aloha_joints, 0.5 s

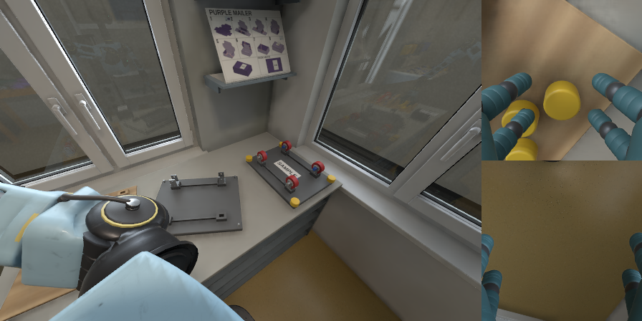R joints 52 92 -120 132 32 -45 56, 172 -338 650, 1 0 -100, 99 16 1, 112, tips 19 -66 131, 19 66 131, -19 66 131, -19 -66 131. L joints 58 138 -133 103 118 -25 36, -61 570 716, 0 0 -100, 17 -99 0, 50, tips 19 33 131, 19 -33 131, -19 -33 131, -19 33 131. Torso joints 632. Base. Head 44 41. Camera 110 59 1341, 54 53 -65, 70 -72 0
[1.007, 2.417, -2.321, 1.806, 2.054, -0.439, 0.630, 0.45, 0.019, 0.033, 0.131, 0.019, -0.033, 0.131, -0.019, -0.033, 0.131, -0.019, 0.033, 0.131, 0.912, 1.613, -2.092, 2.304, 0.560, -0.787, 0.972, 1.00, 0.019, -0.066, 0.131, 0.019, 0.066, 0.131, -0.019, 0.066, 0.131, -0.019, -0.066, 0.131, 0.632, 0.000, 0.000, 0.000, 0.769, 0.712]

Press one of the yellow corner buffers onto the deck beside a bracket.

[1.086, 2.347, -2.414, 1.742, 2.045, -0.392, 0.634, 0.45, 0.019, 0.033, 0.131, 0.019, -0.033, 0.132, -0.019, -0.033, 0.132, -0.019, 0.033, 0.131, 0.912, 1.613, -2.092, 2.303, 0.560, -0.787, 0.972, 1.00, 0.019, -0.066, 0.131, 0.019, 0.066, 0.131, -0.019, 0.066, 0.131, -0.019, -0.066, 0.131, 0.632, 0.000, 0.000, 0.000, 0.766, 0.714]
